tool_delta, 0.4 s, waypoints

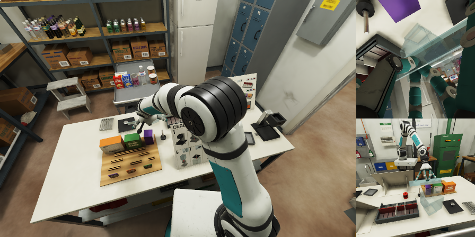R -179 646 557, -13 86 49, -24 -51 82, 0, tips 0 -7 146, 100 -33 140, 6 7 146, -6 7 145, -100 -33 140. Base. Camera 854, 0 76 65, 100 0 0

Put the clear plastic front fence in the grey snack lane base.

R363521541503498500499t500517489i500500500m490489491r511490491l500500500 B500500500
